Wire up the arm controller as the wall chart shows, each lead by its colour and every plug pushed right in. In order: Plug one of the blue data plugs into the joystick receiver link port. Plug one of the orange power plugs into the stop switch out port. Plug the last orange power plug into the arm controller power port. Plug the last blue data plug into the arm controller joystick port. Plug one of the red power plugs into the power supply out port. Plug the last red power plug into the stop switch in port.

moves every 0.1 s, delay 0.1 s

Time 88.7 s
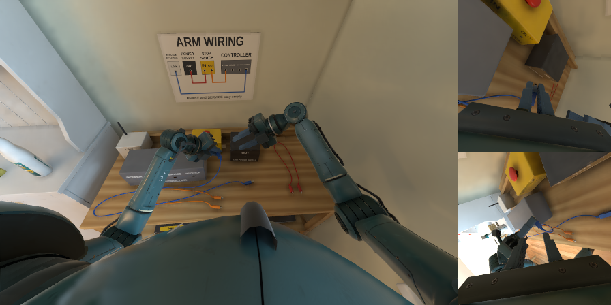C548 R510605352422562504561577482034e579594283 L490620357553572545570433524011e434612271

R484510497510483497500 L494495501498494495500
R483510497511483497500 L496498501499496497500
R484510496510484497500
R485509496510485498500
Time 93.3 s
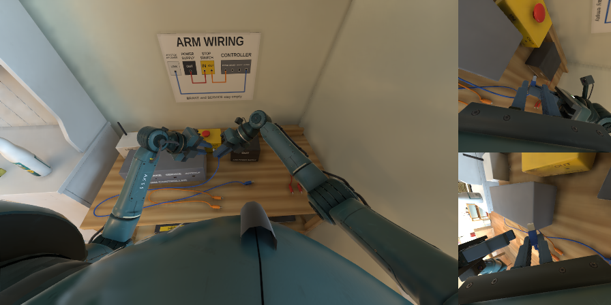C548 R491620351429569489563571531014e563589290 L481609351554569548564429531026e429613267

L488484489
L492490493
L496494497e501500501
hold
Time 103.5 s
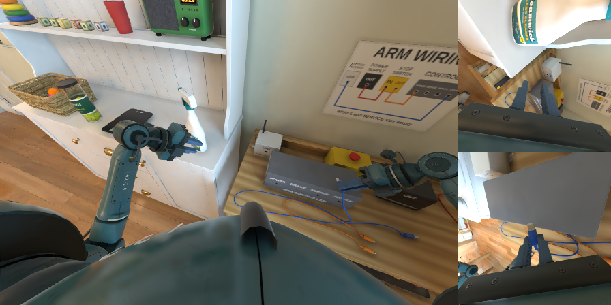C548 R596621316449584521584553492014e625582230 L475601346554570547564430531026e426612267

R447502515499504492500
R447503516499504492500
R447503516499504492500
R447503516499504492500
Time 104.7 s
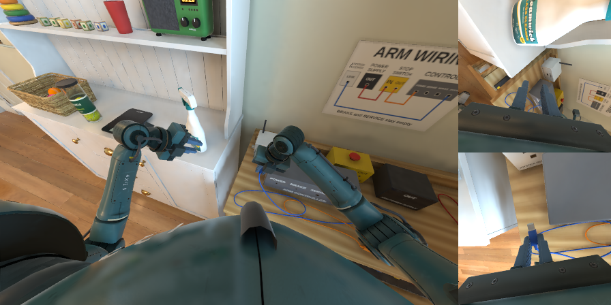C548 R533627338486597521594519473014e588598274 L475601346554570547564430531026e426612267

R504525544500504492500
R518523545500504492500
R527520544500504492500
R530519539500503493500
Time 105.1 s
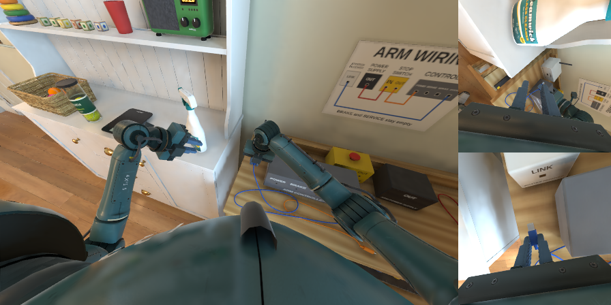C548 R533636355499598519595507468014e577593284 L475601346554570547564430531026e426612267

R526519532501502495500
R518517522501501497500
R509514512
R504509505
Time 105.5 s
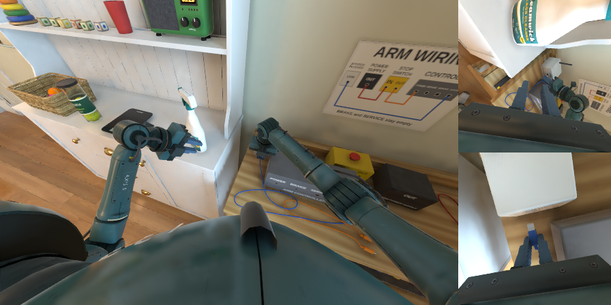C548 R543644368507598519594500465014e572587290 L475601346554570547564430531026e426612267

hold
hold
hold
hold
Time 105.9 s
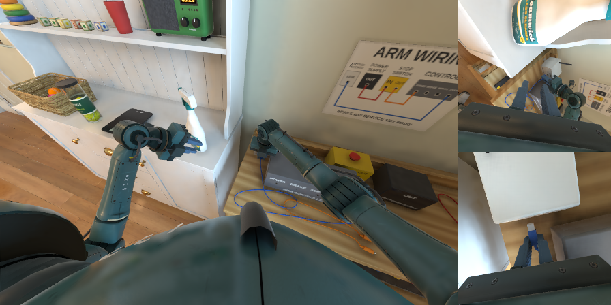C548 R544646369507598520594500465014e571587291 L475601346554570547564430531026e426612267

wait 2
R502501499
R504502499
R505503499499501500500
R504502499
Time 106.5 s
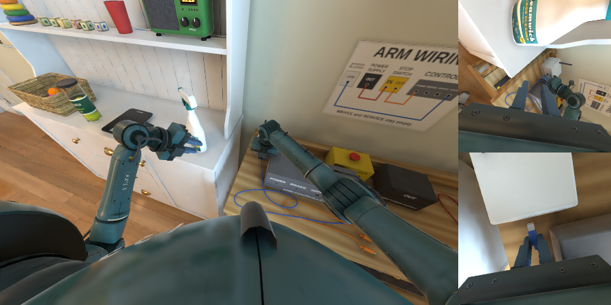C548 R545646369507598520594500465014e572587290 L475601346554570547564430531026e426612267

R503501499
hold
hold
hold
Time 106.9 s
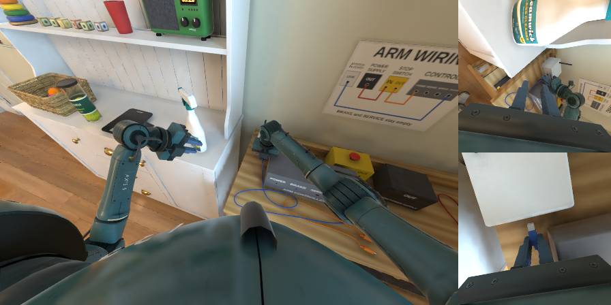C548 R546647368508598519593500464014e572588290 L475601346554570547564430531026e426612267

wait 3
R501500501
R502499502
R503499503501499500500
R504499504
R504500505
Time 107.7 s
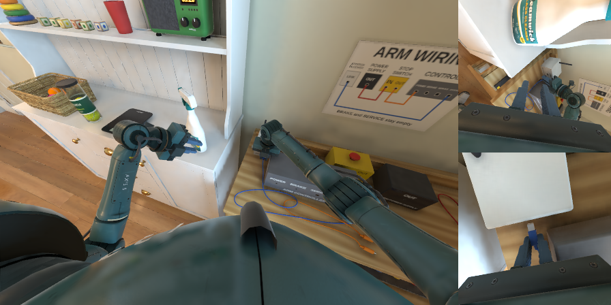C548 R547647369507598520594500465014e572587290 L475601346554570547564430531026e426612267

R503500506
R502500507
R502500507
R502499508
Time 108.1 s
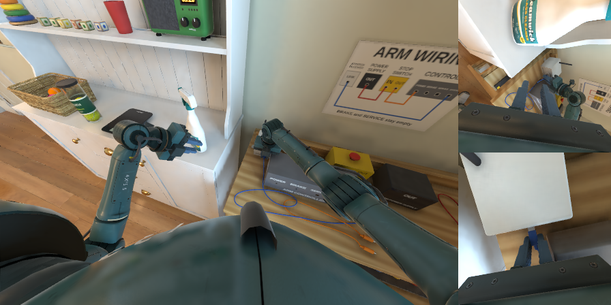C548 R548647371507598519594500465014e572586292 L475601346554570547564430531026e426612267

R503499509
R503499508
R503499509
hold
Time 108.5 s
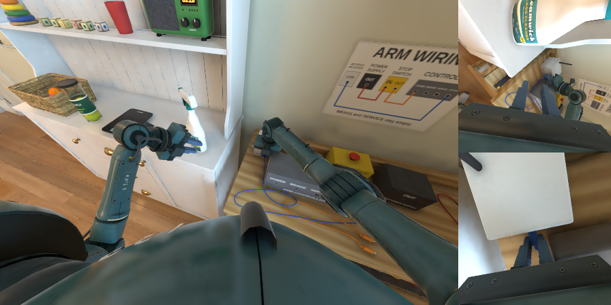C548 R549647373507598518594500465014e570584293 L475601346554570548564429531026e426612267

hold
hold
hold
R500499502
R499500499
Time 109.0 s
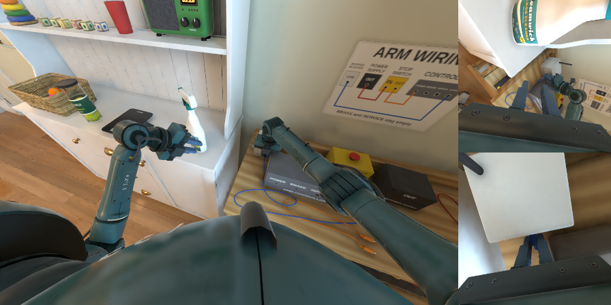C548 R549647374507598518594500465014e569584294 L475601346554570547564429531026e426612267

hold
hold
R499499499
hold
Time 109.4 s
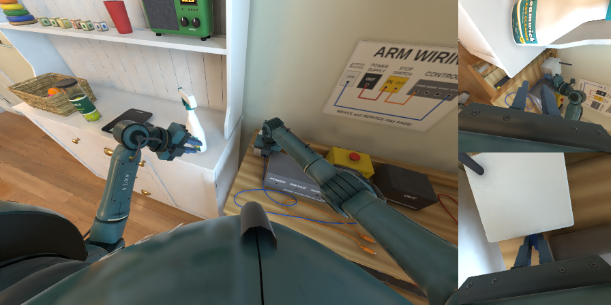C548 R549647373508598520594500465014e570584293 L475601346554570547564430531026e425612267

R499499499500500500513
hold
hold
hold
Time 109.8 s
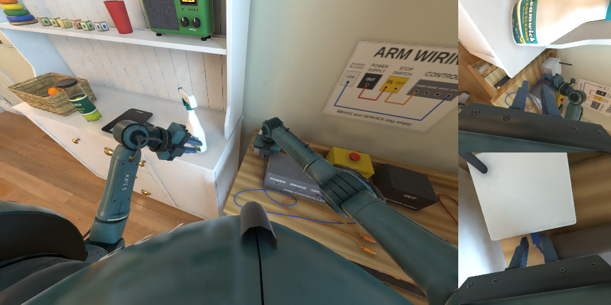C548 R548647373507598520594500465026e570584293 L475601346554570547564429531026e426612267

R503499498
R503493498
R503484497
R503470497
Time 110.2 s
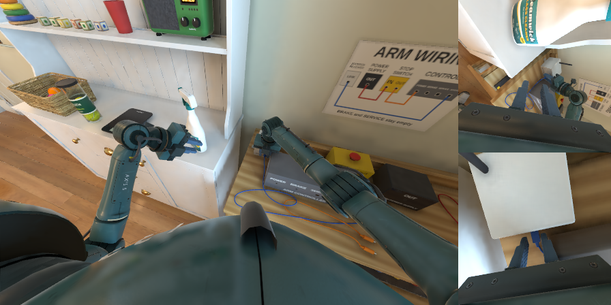C548 R548645373507598520594500465026e571584292 L475601346554570547564430531026e426612266

R503458496500501500504e517492502
R506450494500503500500
R509450490499507500500
R519463480498513499500
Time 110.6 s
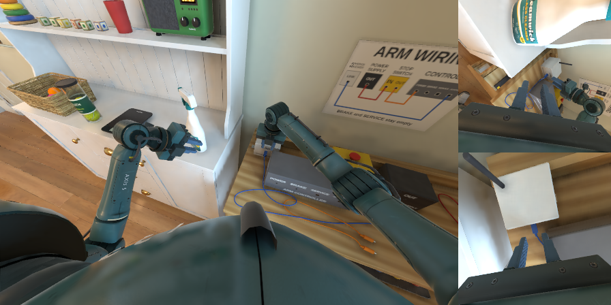C548 R549628371508598520593500463030e576582293 L475601346554570547564429531026e426612267

R526480470498517499500
R534493463497520499500
R537498461498521499500
R537501460498521499500
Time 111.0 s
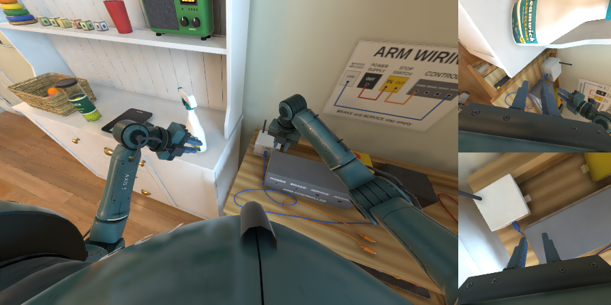C548 R560619359513598515581498441030e586584288 L475601346554570547564429531026e425612267

R537502459498521499500e530511472
R537501459497520499500e536501473
R538501458497520499500e542491473
R537501458498520498500e544484473
